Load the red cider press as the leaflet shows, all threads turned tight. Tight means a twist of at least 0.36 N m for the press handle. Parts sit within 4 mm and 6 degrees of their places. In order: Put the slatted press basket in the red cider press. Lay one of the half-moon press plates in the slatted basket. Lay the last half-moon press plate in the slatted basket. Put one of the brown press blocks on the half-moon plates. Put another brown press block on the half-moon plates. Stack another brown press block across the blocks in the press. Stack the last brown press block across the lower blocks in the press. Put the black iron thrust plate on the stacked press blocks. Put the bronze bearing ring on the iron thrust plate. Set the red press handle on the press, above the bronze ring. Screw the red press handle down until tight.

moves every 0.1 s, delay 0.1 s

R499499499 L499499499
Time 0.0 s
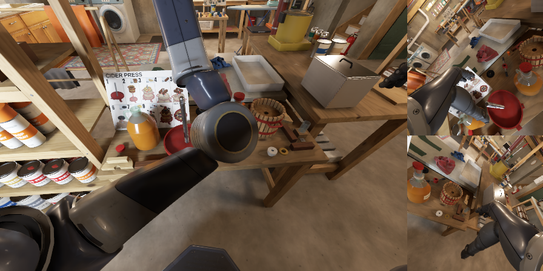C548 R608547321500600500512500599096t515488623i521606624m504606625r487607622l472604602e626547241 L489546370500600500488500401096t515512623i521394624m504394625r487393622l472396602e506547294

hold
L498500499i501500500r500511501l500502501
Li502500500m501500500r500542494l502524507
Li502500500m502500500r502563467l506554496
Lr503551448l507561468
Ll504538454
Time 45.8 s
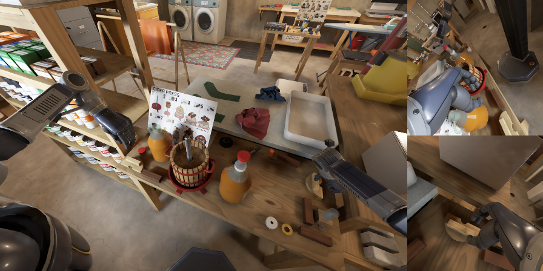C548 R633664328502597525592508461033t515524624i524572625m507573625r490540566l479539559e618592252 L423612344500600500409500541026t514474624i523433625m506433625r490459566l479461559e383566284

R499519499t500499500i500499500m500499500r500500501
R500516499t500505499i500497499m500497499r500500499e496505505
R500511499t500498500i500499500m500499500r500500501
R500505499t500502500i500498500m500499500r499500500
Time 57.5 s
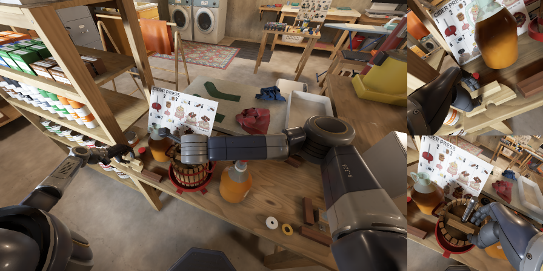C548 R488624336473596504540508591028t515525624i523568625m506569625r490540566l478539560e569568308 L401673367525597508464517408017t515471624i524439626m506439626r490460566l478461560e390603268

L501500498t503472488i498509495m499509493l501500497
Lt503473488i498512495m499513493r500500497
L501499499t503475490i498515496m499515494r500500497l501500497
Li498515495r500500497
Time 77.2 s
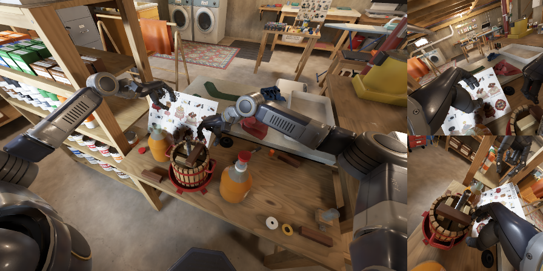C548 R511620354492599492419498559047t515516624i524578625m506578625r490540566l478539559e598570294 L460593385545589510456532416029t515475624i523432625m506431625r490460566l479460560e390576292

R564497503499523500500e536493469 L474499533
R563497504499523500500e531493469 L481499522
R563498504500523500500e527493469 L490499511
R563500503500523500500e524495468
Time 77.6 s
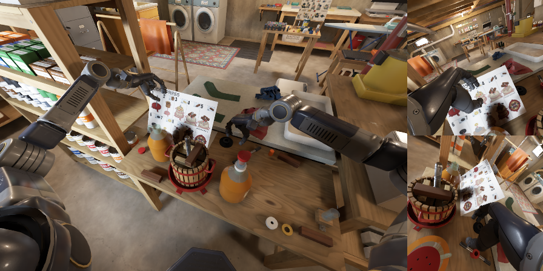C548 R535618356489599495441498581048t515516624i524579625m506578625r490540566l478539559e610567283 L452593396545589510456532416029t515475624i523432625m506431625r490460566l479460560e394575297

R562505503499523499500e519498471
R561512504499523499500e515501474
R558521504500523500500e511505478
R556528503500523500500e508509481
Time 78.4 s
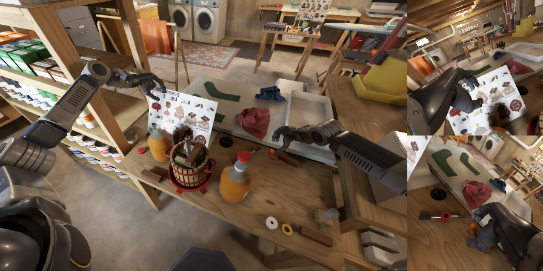C548 R586637360488599502508499600048t515516624i524579625m506579625r490540566l478539559e622571262 L451593396545589511457532416029t515475624i523432625m506431625r490460566l479460560e394575298

R551536503500523500500e496520498
R550536502500523500500e494521501
R549535503500522499500e492521505
R546533503500521499500e490519509
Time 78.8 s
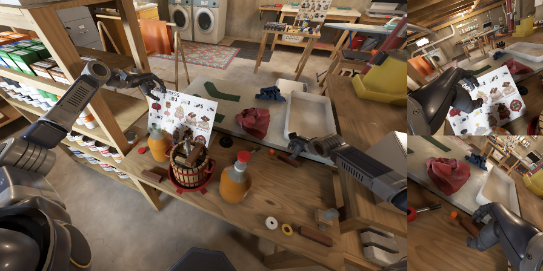C548 R611656362489599506546500589048t515516624i524579625m506579625r490540566l478539559e619582260 L451593396545589511457532416029t515475624i523432625m506431625r490460566l479460560e394575298

R536525502500516500500
R524516501500511500500
R512508500500506499500
hold
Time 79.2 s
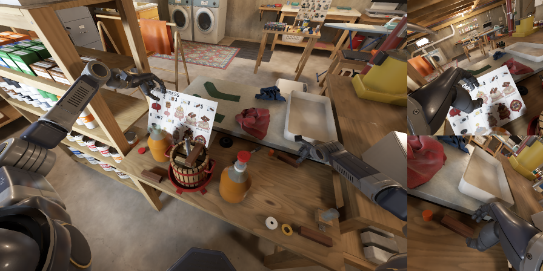C548 R623664362490599507561500579048t515516624i524579625m506579625r490540566l478539559e617587262 L451593396545589511457532416029t515475624i523432625m506431625r490460566l479460560e394575298

hold
hold
hold
hold
R498499500 L499499499
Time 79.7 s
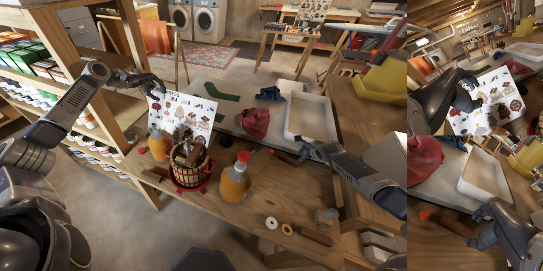C548 R623664362491599507561500579048t515516624i524579625m506579625r490540566l478539559e617587263 L451593396545589511457532416029t515475624i523432625m506431625r490460566l479460560e394575298

hold
R499499500 L499499499
hold
hold
R500508499t500501500
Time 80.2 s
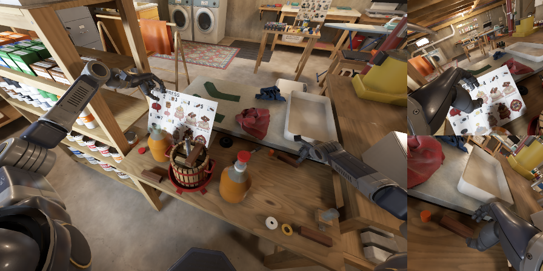C548 R623664363491599507561500579048t515516624i524579625m506579625r490540566l478539559e616587263 L451593396545589511457532416029t515475624i523432625m506431625r490460566l479460560e394575298

R500517498t501506500i499497500m500497500r500500499
R500520498t500502500i500497500r501500500
R500520499t500506499i500496499m500496499r500500499
R500517499t500501500i500497500m500497500r500500501l500500501e494507507
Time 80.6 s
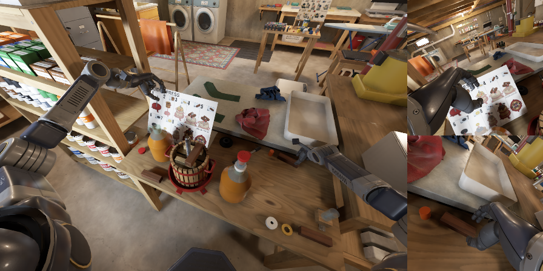C548 R623670363491599507561500579042t515519624i524577625m506576625r490540566l478539559e614591264 L451593396545589511457532416029t515475624i523432625m506431625r490460566l479460560e394575298

R499514499t500506499i500497499m500497499r500500499l501500500e495505507
R500507499t500499501i500499501m500499501r500500501
hold
hold
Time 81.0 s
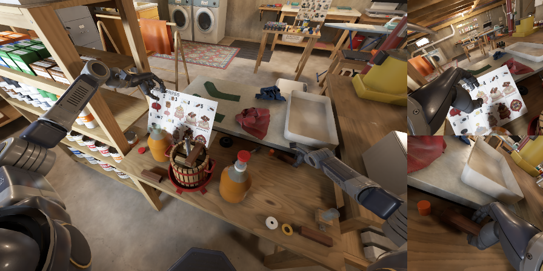C548 R623676363491599507561500579035t515523624i524573625m506573625r490540566l479539559e613593266 L451593396545589511457532416029t515475624i523432625m506431625r490460566l479460560e394575298

Rt500504500i500496500m500496500
Rt500511500i500493500m500489500
Rm500494500
Rt500505500i500493500m500494500
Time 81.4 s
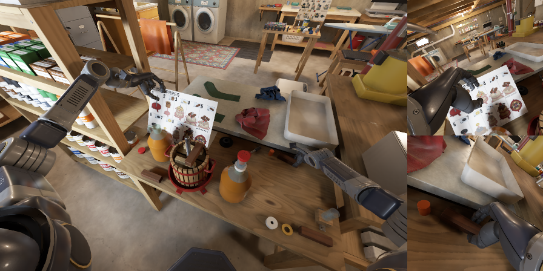C548 R623676363491599507561500579028t515526625i524569626m506568626r490540566l479539559e613593266 L451593396545589511457532416029t515475624i523432625m506431625r490460566l479460560e394575298

Rt500506498i499496499m500495498r500500499
Rt502518494i499491497m500489495r500500497l500500498
Rt503528490i498487496m499486494
Rt503529490i498487496m499486494r500500497l500500497
R499500499t503531488i498486495m499485493r500500497
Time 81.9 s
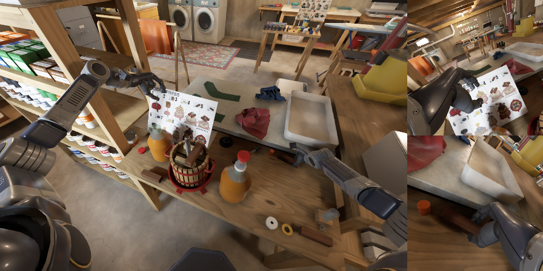C548 R623676363491599507561500579024t515527624i524566625m506566626r490540564l479540557e613593266 L451593396545589511457532416029t515475624i523432625m506431625r490460566l479460560e394575298

Ri498485495r500500497l501500498
Rm499485494r500500497l501501498
Rt503530489r500500497l500501498
hold
Rt503528490i499486496m500486494r500501497l500500498
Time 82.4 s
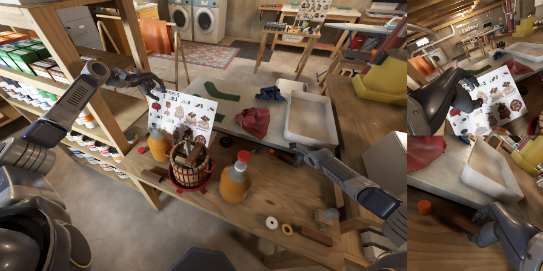C548 R623676363491599507561500579024t515527624i523566625m506566625r490540560l479540554e613593266 L451593396545589511457532416029t515475624i523432625m506431625r490460566l479460560e394575298

hold
Rt502527491i499487497m500487495l500501498
R500500498t502526491i498488496r499501499
Rt502525491
Rt501524492i498488496m499488495r500501499
R500500499r500501499
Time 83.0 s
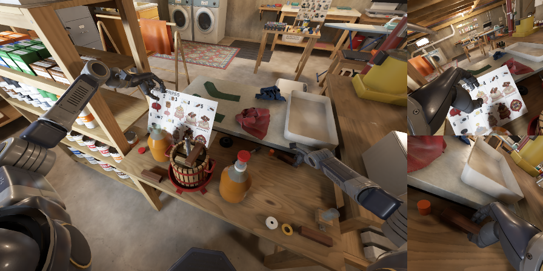C548 R623676363491599507561500579024t515527624i524567625m507566625r490542556l478542551e613593266 L451593396545589511457532416029t515475624i523432625m506431625r490460566l479460560e394575298

Rt502526491m499487495
R500492499t502527490i499487496r500501499 L497504493500500501500t500509500i500491500m500492500
R500479499 L492512483499499503500i500490500m500491500
R492467500500497500500 L486521471497498506500e483504477
R478462501500492500500m499486494 L480528460496498508500e479505469
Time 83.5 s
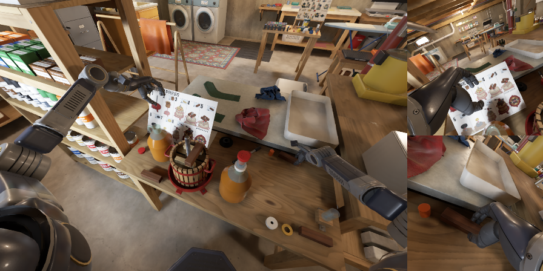C548 R622671362491599507561500579024t515527624i524567625m506566626r490543556l478542551e614591264 L449597392542590510456529415044t515483624i523423625m506423625r490460566l479460560e391577294

R464462502501487500500 L477532455496498509500e479506465
R455464503500484501500 L476535454495497509500e481506463
R451466505500482501500e504481508 L477535455495497509500e485506463
R450467505500481500500e501481511 L478535455495497509500e487504463
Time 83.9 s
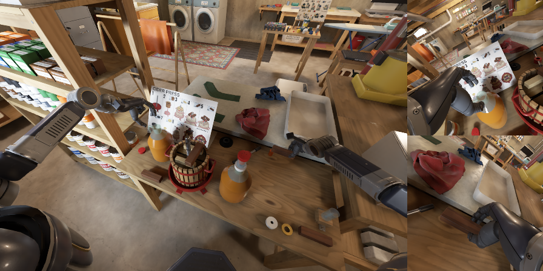C548 R604653365489599505540500592024t515527624i524566625m506566625r490543556l478542551e618581264 L437614370527596505457516411047t515484624i523422625m506422625r490460566l479460560e381580274

R449467505500481500500e499482513 L478535456494497509500
R449466504500481501500e497483516 L477536456494496509500
R450467504500481501500e495484518 L481538462495497508500
R450467504500481500500e493485519 L487540473496498506500
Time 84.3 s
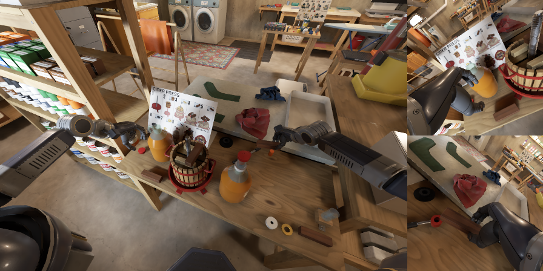C548 R584641367488599502516500599024t515527624i524566625m506566625r490543556l478542551e618576268 L428628354515599499461505408047t515484624i523422625m506422625r490460566l479460560e377581261

R450466505500481500500e490486522 L492541484497499503500
R450466505500481501500e488486523 L496543493
R449469505500481501500e486489523 L499544497
R447472505500481500500e482490526 L500544499
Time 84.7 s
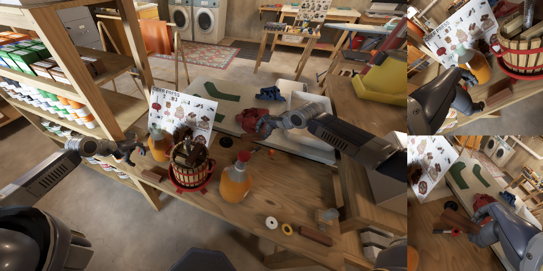C548 R559625369488599498483500599024t515527624i524566625m506566625r490543556l478542551e613568279 L425650348512599496462501408047t515484624i523422625m506422625r490460566l479460560e380590254

R445477504500481500500e478493528 L500540499
R443483504500481501500e473499530 L501532499
R442490505500481501500e469502530 L500520499
R441496505500481501500e465506529 L500508499
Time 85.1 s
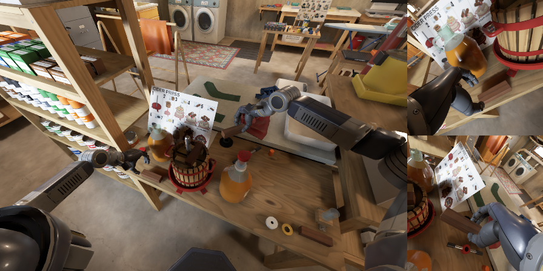C548 R534617372489599494455500589024t515527624i524566625m506566625r490543556l478542551e602565291 L425664348512599496462501408047t515484624i523422625m506422625r490460566l479460560e383597254

R441500505500481501500e461507528
R441501505501482500500
R441501505501482500500
R440501504500481501500
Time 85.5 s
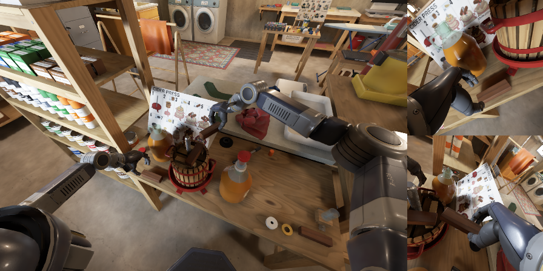C548 R511618374491599492434500575024t515527624i524566625m506566625r490543556l478542551e589568301 L425665347512599496462501408047t515484624i523422625m506422625r490460566l479460560e383597254

R441501505500481500500e441503518
R441501505501482500500e434499515
R446501499501483501500e438499509
R456504487501484500500
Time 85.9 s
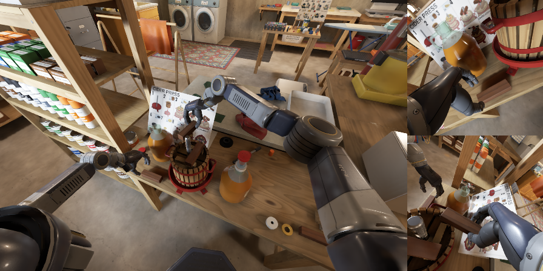C548 R484619376494599489415501553024t515527624i524566625m506566625r490543556l478542551e563569309 L425664347512599496462501408047t515484624i523422625m506422625r490460566l479460560e383597254

R475505475501488500500
R497506465501494501500 L502498498500500501500
R511506464
R513505469e532503496
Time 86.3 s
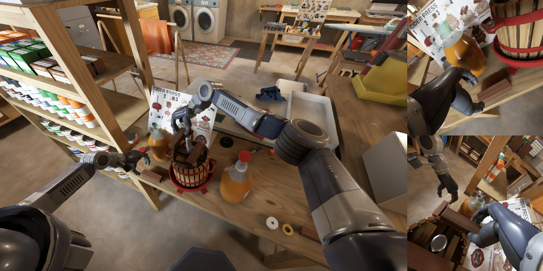C548 R477622364495599490409500540024t515527624i524566625m506566625r490543556l478542551e562573309 L425664347511599496462500408047t515484624i523422625m506422625r490460566l479460560e383597254

R508503479499500500500e518500497
R503501491
hold
R501499499
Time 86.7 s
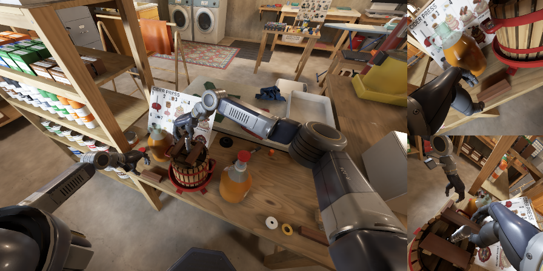C548 R478623359495599489409500540024t515527624i524566625m506566625r490543556l478542551e567573308 L425664347511599496462500408047t515484624i523422625m506422625r490460566l479460560e383597254

hold
L502499499
hold
hold
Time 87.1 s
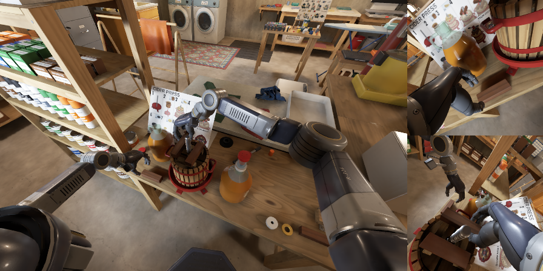C548 R479623358495599489409500540024t515527624i524566625m506566625r490543556l478542551e567573308 L425664347511599496462500408047t515484624i523422625m506422625r490460566l479460560e383597254

R501498499 L501499499
L502499499
R502499498
hold
hold
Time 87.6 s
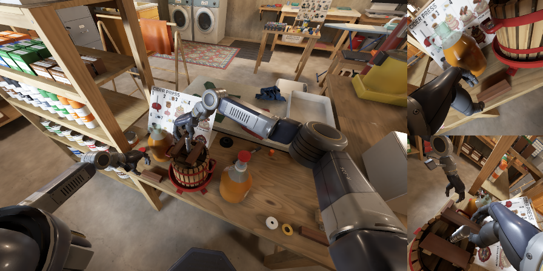C548 R479623358495599489409500540024t515527624i524566625m506566625r490543556l478542551e567573308 L426664347511599496462500408047t515484624i523422625m506422625r490460566l479460560e383597254

R504507499500499502500
R507514498499498503500
R507514498499498502500
R503510499i497486496m500487495
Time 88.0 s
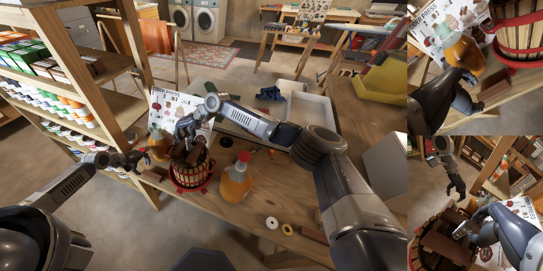C548 R481627358493599488408498539024t515527624i524566625m506566625r490543556l478542551e569577307 L426664347511599496462500408047t515484624i523422625m506422625r490460566l479460560e383597254

R501505499
Rt502521493i498490497m500490496
Rt500507498i500496499m500496499
Rt500499500i501501500m499501500
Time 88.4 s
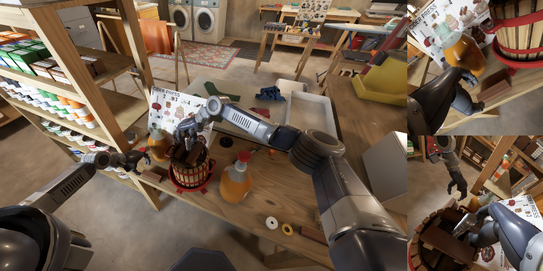C548 R481629358493599488408498538025t515527624i523567625m506566625r490543556l478542551e569578307 L426664348511599496462500408047t515484624i523422625m506422625r490460566l479460560e383597254

Rt500498500i501502500m499502500
R501499498t500497500i501503500m500503500
Rt500496500i500504500m500504500
Rt500495500i500505500m500505500r500500503l500499502
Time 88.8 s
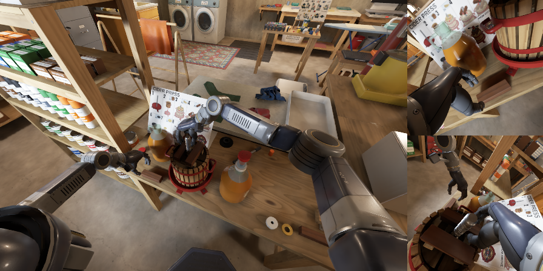C548 R481629358493599487408498538032t515523624i524570625m506570626r490543556l478542551e569578306 L426664347511599496462500408047t515484624i523422625m506422625r490460566l479460560e383597254

Rt500497500i500502500m500503500r500499503l500498505
Rr500498507l500499504
Rr500499503
Rr500500502l500500502
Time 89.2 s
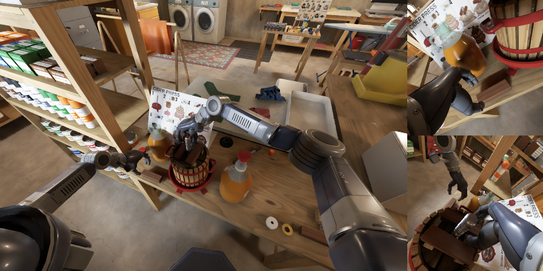C548 R481629358493599488408498538037t515520624i524573625m506573626r490541562l478540556e569578306 L426664347511599496462500408047t515484624i523422625m506422625r490460566l479460560e383597254

Rr500500502
hold
Rl501500502
Rr500500502
L501501499t500499500
Rr500500502l500500501 L500508499t500494500i500503500m500502500r500500499
Rl500499501 L500516499t500498500
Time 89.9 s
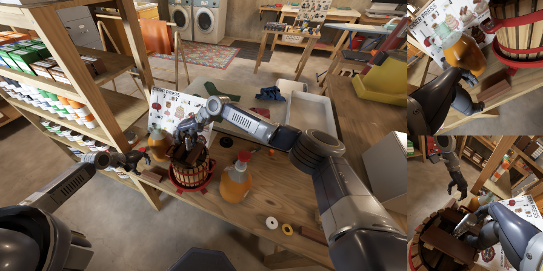C548 R481629358493599488408498538037t515520624i524572625m506573626r490541565l479540559e569578307 L426665347511599496462500408047t515484624i523422625m506422625r490460566l479460560e383597254

Rr500499501 L501519499500499500500t500494500i500503500m500503500l500500499
L501519499t500499500i500502500m500503500l500501500
L500517499500500500500t500496500i500503500
L500514499t500501500i500501500m501500500
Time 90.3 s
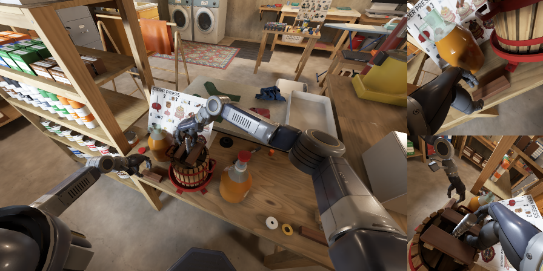C548 R481629358493599488408498538037t515520624i524572625m506573626r490540566l479539560e569578306 L426673347511599495462500407039t515479624i523425625m506425625r490460566l479461559e386601255

L501507499m500501500
hold
hold
Lt500496500i500504500m500504500
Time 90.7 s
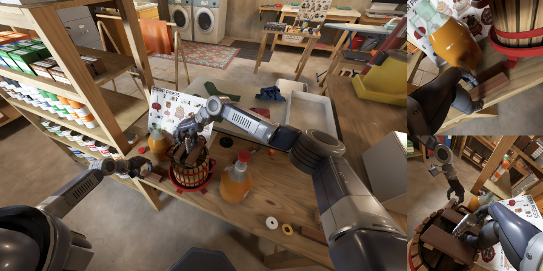C548 R481629358493599488408498538037t515520624i524572625m506573626r490540566l479539560e569578306 L426677347511599495462500407038t515480624i523426625m506427625r490460566l479461560e387603255

L500499499t500489500i500512500m500511500
L500500499t500493499i500504499m500503499
Lt500499500i500502500m500502500
Lt500491498i499505499m500504499
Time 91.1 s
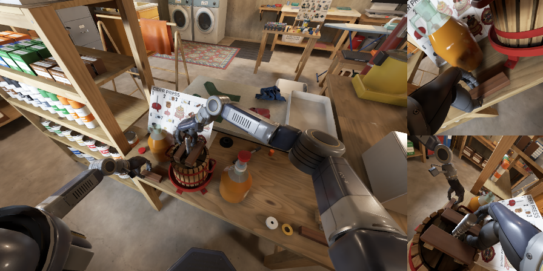C548 R481629358493599488408498538037t515520624i524572625m506573626r490540566l479539560e569578307 L425677348511599495462500407028t515475624i524432625m506432625r490460566l479461560e387603255

Lt501480495i499512498m500511497r500499498l501499498
Lt503470489i498517495m499515494r500500497
Lt503470489r500500497l501500497
Lt503469488i498517494m499515494r500500497l500500497
